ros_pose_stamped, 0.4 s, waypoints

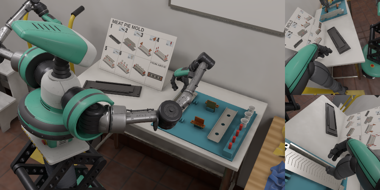R 572 -170 128, -1 1 -100, -29 96 1, 20, tips 15 29 124, 23 64 126, 6 64 125, -10 40 66, -21 39 60. L 245 461 229, -19 -15 -97, -62 78 0, 96, tips 15 12 123, 21 -106 124, 4 -106 125, -13 -107 122, -28 -104 102. Base. Camera -377 -1020 1105, 50 59 -63, 77 -63 2
right_pose: {position: {x: 0.5720, y: -0.1697, z: 0.1280}, orientation: {x: 0.147, y: -0.989, z: -0.005, w: 0.003}}
right_gripper: {position: 0.0201}
right_thumb: {thumb_x: 0.0152, thumb_y: 0.0292, thumb_z: 0.1244}
right_index: {index_x: 0.0235, index_y: 0.0645, index_z: 0.1256}
right_middle: {middle_x: 0.0064, middle_y: 0.0640, middle_z: 0.1253}
right_ring: {ring_x: -0.0096, ring_y: 0.0404, ring_z: 0.0655}
right_little: {little_x: -0.0210, little_y: 0.0393, little_z: 0.0597}
left_pose: {position: {x: 0.2450, y: 0.4611, z: 0.2287}, orientation: {x: 0.327, y: -0.937, z: 0.040, w: 0.115}}
left_gripper: {position: 0.0960}
left_thumb: {thumb_x: 0.0151, thumb_y: 0.0120, thumb_z: 0.1231}
left_index: {index_x: 0.0211, index_y: -0.1057, index_z: 0.1242}
left_middle: {middle_x: 0.0040, middle_y: -0.1062, middle_z: 0.1253}
left_ring: {ring_x: -0.0125, ring_y: -0.1069, ring_z: 0.1216}
left_little: {little_x: -0.0281, little_y: -0.1044, little_z: 0.1022}
base: {forward: 0.0000, left: 0.0000, turn_left: 0.000}

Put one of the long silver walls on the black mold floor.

right_pose: {position: {x: 0.5751, y: -0.1774, z: 0.1156}, orientation: {x: 0.158, y: -0.987, z: 0.003, w: 0.003}}
right_gripper: {position: 0.0203}
right_thumb: {thumb_x: 0.0152, thumb_y: 0.0290, thumb_z: 0.1245}
right_index: {index_x: 0.0236, index_y: 0.0653, index_z: 0.1259}
right_middle: {middle_x: 0.0064, middle_y: 0.0641, middle_z: 0.1251}
right_ring: {ring_x: -0.0096, ring_y: 0.0404, ring_z: 0.0653}
right_little: {little_x: -0.0208, little_y: 0.0393, little_z: 0.0598}
left_pose: {position: {x: 0.2448, y: 0.4611, z: 0.2288}, orientation: {x: 0.327, y: -0.937, z: 0.040, w: 0.115}}
